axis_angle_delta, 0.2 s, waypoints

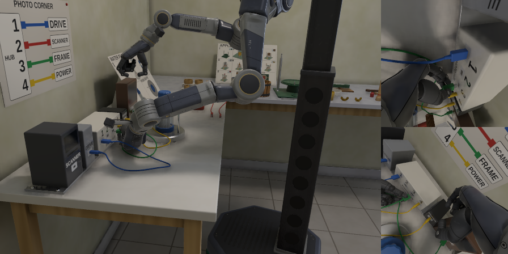R 510 266 220, 1 0 -100, 78 62 0, 17, tips 17 24 106, 17 70 107, 6 44 74, -10 40 66, -21 39 60. L 487 387 50, 79 -61 -4, 1 -6 100, 5, tips 16 -37 124, 23 -58 125, 7 -57 126, -10 -43 56, -22 -42 50. Base. Camera -127 1227 433, 36 -87 -33, -92 -39 2

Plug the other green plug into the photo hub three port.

right position: 0.0 0.0 0.0; gripper: 1.7; thumb: 0.0 0.0 0.0; index: 0.0 -0.1 0.0; middle: 0.0 0.0 -0.1; ring: 0.1 0.0 0.0; little: -0.1 0.0 0.0
left position: 0.5 0.2 0.0; rotation: 0.88 0.44 0.18 0.6; gripper: 0.0; thumb: 0.2 -2.4 -1.0; index: -0.2 1.2 -0.4; middle: -0.2 1.2 -0.6; ring: 0.0 0.0 0.1; little: 0.0 0.0 0.0
base: 0.0 0.0 0.0
